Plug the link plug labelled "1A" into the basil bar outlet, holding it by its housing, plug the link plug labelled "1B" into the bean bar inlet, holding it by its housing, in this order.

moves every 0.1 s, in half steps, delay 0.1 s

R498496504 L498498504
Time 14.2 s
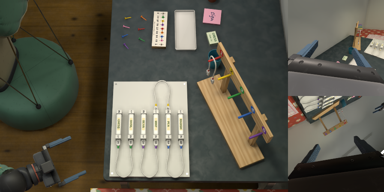C565 R441859369587514547458472586110e315935396 L535845571570508429431536437110e435920686

hold
R503496504
R511496506
R519498510
R525498516502498501500
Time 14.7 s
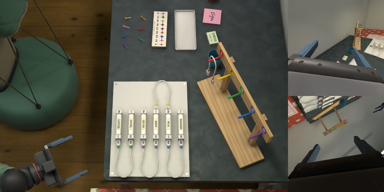C565 R442859369587514547458472586110e315935395 L535845571570508429431536437110e435920686

R531496519e526496494
R541496522502498501500e533496493
R548498526502498501500e536496492
R555498529502498501500e538492489
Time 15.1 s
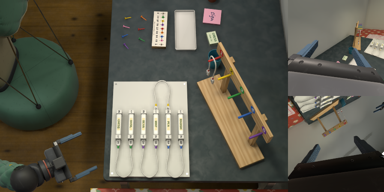C565 R450859373586514548457470585110e320934394 L535845571570508429431536437110e435920686

R561498535504498502500e541490488
R565498540504496502500e545488488
R569498544501496503500e550488488
R574498549501498503500
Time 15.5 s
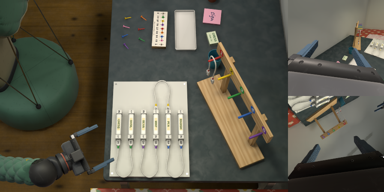C565 R464860380585514551455468583110e327932392 L535845571570508429431536437110e435920686

R577496555501498503500
R578496558501498503500
R580498561500496504500
R581500564e559474487
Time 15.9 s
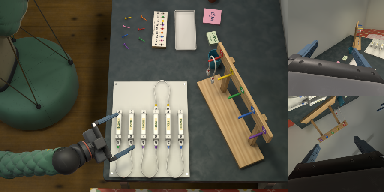C565 R481860391584516553454466582110e338929389 L535845571570508429431536437110e435920686

R581500569498498504500e558472486
R576500570498498504500e558470486
R577500573496498503500e559468487
R575502572495498504500e559466487 L497496501
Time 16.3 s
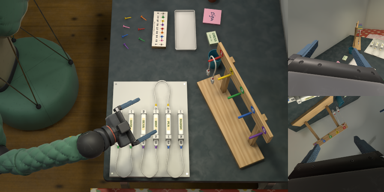C565 R499861406582519554454466582110e349923386 L535845571570508429431536437110e435920686

R570506572495498504500e559464488
R568508573494500503500e558462490
R564510571492500502500e556460489
R560510571492500502500e556458489
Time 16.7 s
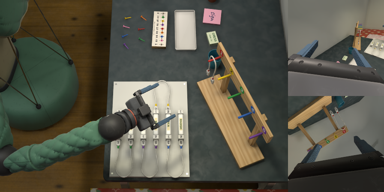C565 R514863420581524554454468583110e360915383 L535845571570508429431536437110e435920686

R557514567492500502500e553456490
R552516560492500502500e549456493
R547518557490500501500e547456493
R542520552490502501500e545456492
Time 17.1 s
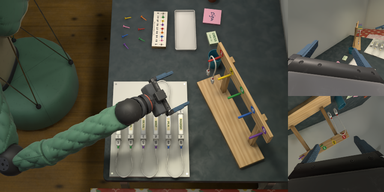C565 R527867434580528553454472584110e370905380 L535845571570508429431536437110e435920686

R539522546490502501500e542456493
R536524540490502501500e540456494
R532524533488502501500e535456494
R526526528488502501500e532456495
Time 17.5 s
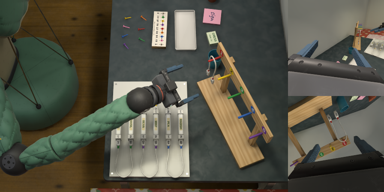C565 R535873443580533550456477587110e377895377 L535845571570508429431536437110e435920686

R523526521490502501500e529462497
R521526516491502500500e526464498
R518526512489502499500e524464497
R514524508489502499500e522462496
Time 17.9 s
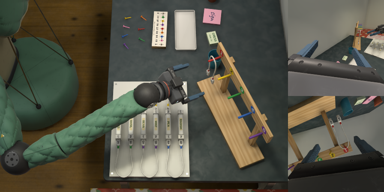C565 R541880447581537546457484589110e381886375 L535845571570508429431536437110e435920686

R511522506491502500500e522466498
R509520500493502501500e519470499
R508520498493502501500e518474501
R507520495491502500500e515478501
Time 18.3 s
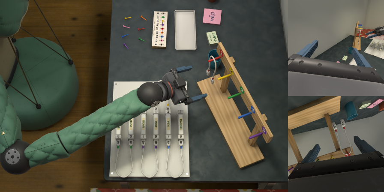C565 R544885447581539543458490590110e383877373 L535845571570508429431536437110e435920686

R505518496493502501500e515478501
R503514495494502499500e513478500
R503512495494502499500e513480500
R501510494e514486503
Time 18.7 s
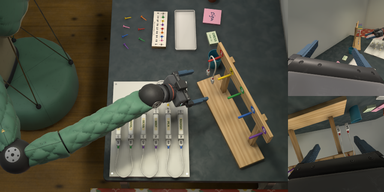C565 R545889446582541539459494591110e384872372 L535845571570508429431536437110e435920686

R500506496496500500500e512492504
R499504497e512494504
R499504497e513496505
hold
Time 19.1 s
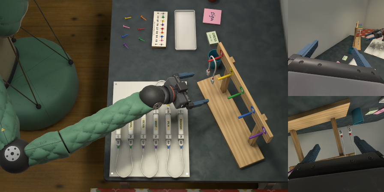C565 R546892444582542538459497591110e385868372 L535845571570508429431536437110e435920686

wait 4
R495494504
hold
hold
hold
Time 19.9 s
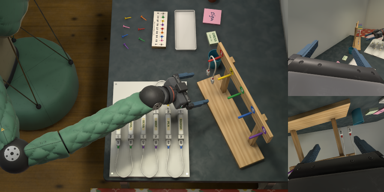C565 R546892444582542538459497591110e384868372 L535845571570508429431536437110e435920686

R498498512500502500460
R500502525498502499460
R501508544498500499460
R504512559500500500460
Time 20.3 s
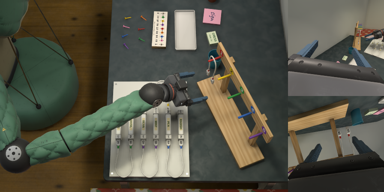C565 R546892448583542537460497592089e385869372 L535845571570508429431536437110e435920686

R508514566500500500460 L498498504
R509516564500500500471e543528530
R515516553e543524530
R521512541e543520530 L497496501
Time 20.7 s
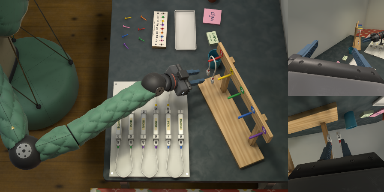C565 R548896461583542537460497592030e391874377 L535845571570508429431536437110e435920686

R525510529e539518528
R526508519e537510524
R519504510
R512500507
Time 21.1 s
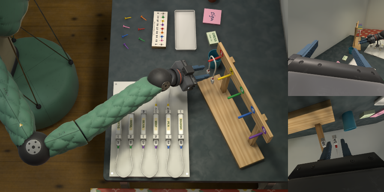C565 R554899466583542537460497592030e398877381 L535845571570508429431536437110e435920686

R504498505
hold
hold
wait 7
R496496498
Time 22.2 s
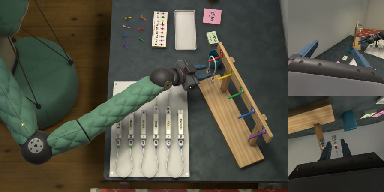C565 R555899466583542537460497592030e400878382 L535845571570508429431536437110e435920686

hold
hold
R499498502
hold
R502498501
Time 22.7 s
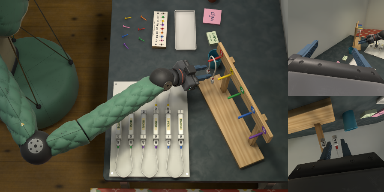C565 R555900466583542537460497592030e399877382 L535845571570508429431536437110e435920686

R504498500500502500470
hold
hold
hold
